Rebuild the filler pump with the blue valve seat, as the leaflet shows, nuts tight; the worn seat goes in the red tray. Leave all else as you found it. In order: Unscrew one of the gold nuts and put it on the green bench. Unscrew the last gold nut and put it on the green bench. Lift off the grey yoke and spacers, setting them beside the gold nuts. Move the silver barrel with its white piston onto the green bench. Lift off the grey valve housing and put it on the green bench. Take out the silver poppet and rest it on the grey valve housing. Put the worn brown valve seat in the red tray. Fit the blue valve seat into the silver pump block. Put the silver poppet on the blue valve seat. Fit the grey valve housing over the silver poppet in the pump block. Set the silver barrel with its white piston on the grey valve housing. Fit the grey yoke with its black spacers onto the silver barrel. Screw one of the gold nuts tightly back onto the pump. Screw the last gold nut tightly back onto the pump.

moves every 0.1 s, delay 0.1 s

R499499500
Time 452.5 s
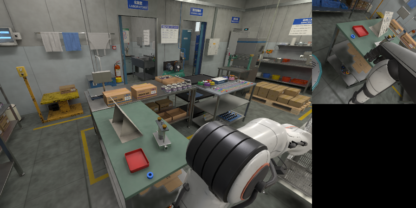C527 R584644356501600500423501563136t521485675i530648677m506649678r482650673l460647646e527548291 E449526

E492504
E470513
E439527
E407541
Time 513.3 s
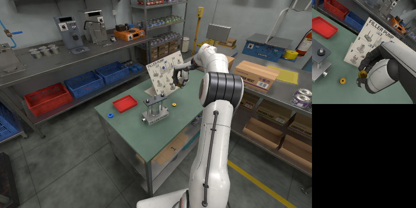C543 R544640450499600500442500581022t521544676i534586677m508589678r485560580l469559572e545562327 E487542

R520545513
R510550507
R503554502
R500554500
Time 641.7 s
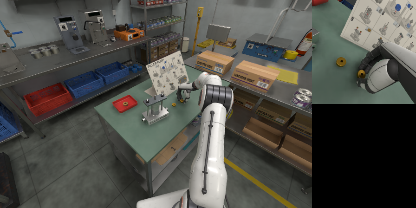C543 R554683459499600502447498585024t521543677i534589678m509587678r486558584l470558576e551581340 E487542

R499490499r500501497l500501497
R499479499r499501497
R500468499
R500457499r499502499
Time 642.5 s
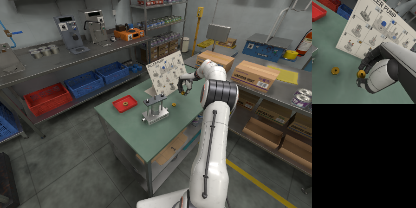C543 R553656458499600503447497585024t521543677i534589678m509587678r485560580l469559573e548569332 E487542

R473459480
R466468476
R462475472
R459480470
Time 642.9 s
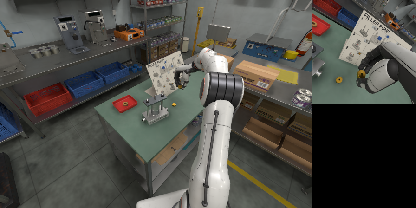C543 R543642451499600503447497585024t521543677i534589678m509587678r485560580l469559573e543560324 E487542

R458481470
R459482470
R460482470
R459482470
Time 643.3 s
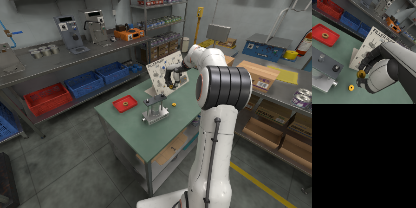C543 R523633437499600503447497585024t521543677i534589678m509587678r485560580l469559573e534546307 E487542

R459483470
R459482470499500500500
R460482471
R460482470
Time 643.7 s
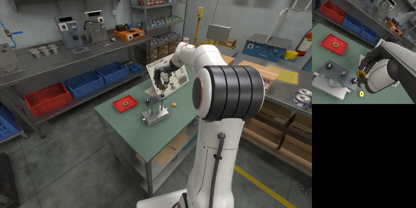C543 R505625424499600503448497585024t521543677i534589678m509587678r485560580l469559573e529540295 E487542

R461485470
R466498475
R474514481
R486524489
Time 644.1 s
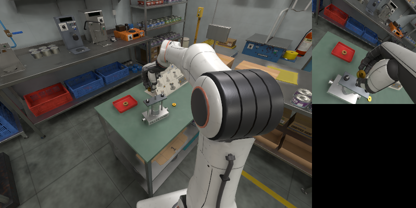C543 R491621414500600503448497585023t521543677i534589678m509587678r485560580l469559573e527538287 E487542

R496523496
R501513499
hold
R501499499500500500500
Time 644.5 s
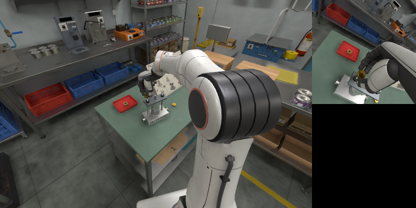C543 R487631412499600502447498585024t521543677i534589678m509587678r485560580l469559573e527538287 E487542

R501499499
hold
hold
R503499500
R504500500
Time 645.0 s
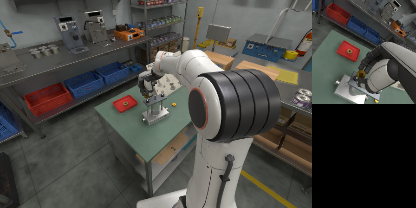C543 R487631412499600502447498585024t521543677i534589678m509587678r485560580l469559573e527538287 E487542

R503501500
R502503499
R501504499
R501504499
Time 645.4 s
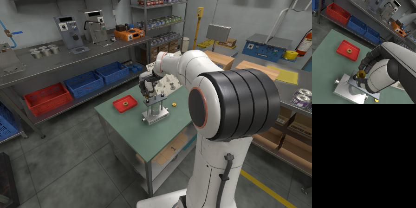C543 R488632412499600502447498585024t521543677i534589678m509587678r485560580l469559573e527538288 E487542

R500503499
R501503499
R501503499
R501504499
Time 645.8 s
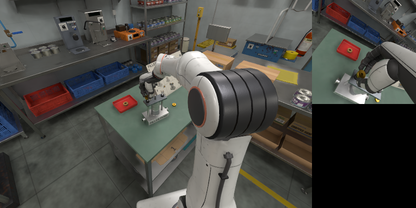C543 R488634412499600502447498585024t521543677i534589678m509587678r485560580l469559573e527539289 E487542

R501504499
R500504499
R500504499
R501503498
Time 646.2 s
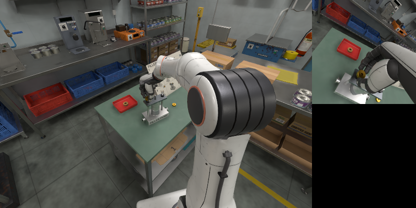C543 R488636412499600502447498585024t521543677i534589678m509587678r485560580l469559573e526539289 E487542

R501501498
hold
R501499499
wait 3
Rt501512497i499493498r500501499
hold
Rt501510498i499495499m499494498
Rt500504499i500498499m500498499
Rt500499500i500501500m500501500r500499500
Rt500499500i500501500
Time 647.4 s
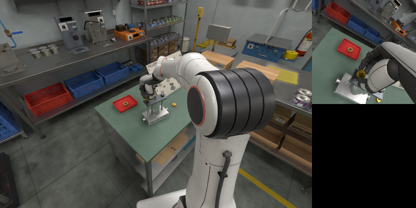C543 R488637412499600502447498585025t521543677i534589678m509588678r486561580l469559572e526539289 E487542

Rt500498500i500502500m500502500
Rt500498500i500502500m500502500
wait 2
Rm500502500r500499502l500499502
R501500506499500500500r500498509l501497508
R500502512498500499500r500500507l501498505
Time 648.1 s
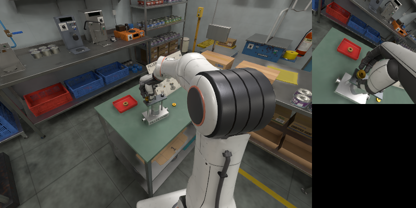C543 R488637412499600502447498585031t521540677i534592678m509592678r486559581l469558574e526539291 E487542

R490503504r500499504
R479501490t500504499r500500503l500500502
R480499481t503508499
R491499481t503510499r500500503
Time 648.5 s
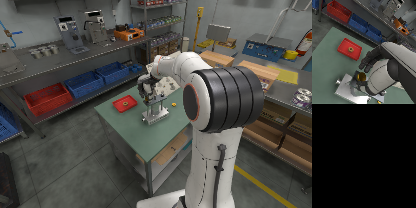C543 R484638413500600499447501585038t519534678i534592678m509593678r486558588l469557579e525540292 E487542

R508498486t501503499r500500503l501500502
R521498494t500499500l501500502
R527499505r500499502l501500502
R530501513m499492497r500499502l500500502
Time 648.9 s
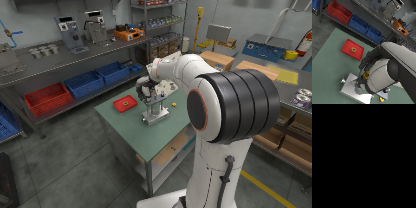C543 R485637408500600501447499585033t522542676i534592678m510600680r486558592l470556582e526538287 E487542

R523501517m499489497r500499501l500499502
R513501517i497492499m499493498
R496500511i497491498m500499500
R481499504i499496499m500502501
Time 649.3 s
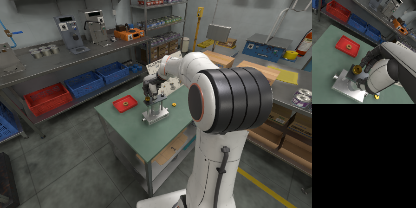C543 R493638414500600500447500585031t521541677i534594678m509591677r486557593l469555584e527540292 E487542

R473499493i501500500
R473499485
R479499480
R491499481t505508499i500501500
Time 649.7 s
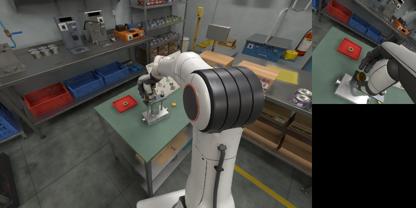C543 R484638413500600500447500585037t518534677i534591678m509592678r486557593l469555584e525540292 E487542

R507499486
R521499494t500501500
R528499505t499499500r500500501
R531501513m499493498
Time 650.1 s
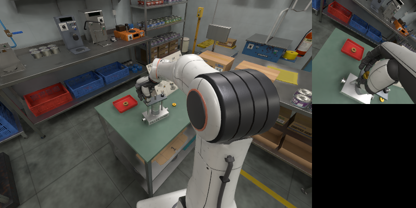C543 R485637408500600501447499585033t522541676i534592678m509599680r486557593l469555584e526538287 E487542

R523501517m499489497
R513501518i498492499m500494498
R496500511i498491498m500499499
R481499503i499497499m500501500
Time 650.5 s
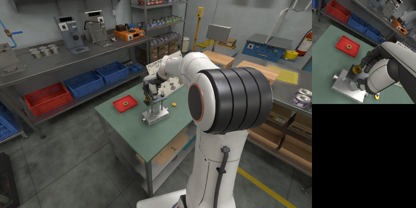C543 R493638414500600500447500585031t521540676i534594678m509591677r486557594l469555584e527540292 E487542

R473499493i499500500m500502501
R473499485i500502501
R479499480t506505500
R491499481t505508499
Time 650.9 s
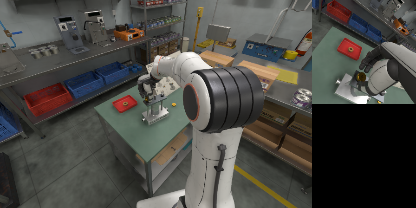C543 R484638413500600500447500585037t517534677i533592678m509592678r486557594l469555584e525540292 E487542

R508499487
R521499495t500501500
R528500505t499499500
R531501513m500493498
